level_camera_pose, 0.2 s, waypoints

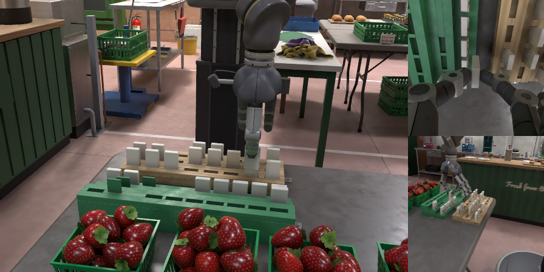R 113 354 807, -1 100 -1, 17 1 99, 9, tips 0 -18 176, 30 111 168, 0 14 178, -30 111 168. Base. Camera 500, 1 38 92, 100 -2 0
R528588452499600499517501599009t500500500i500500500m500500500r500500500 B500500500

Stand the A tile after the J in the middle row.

R530591439500600498517502599000t500503499m500496498
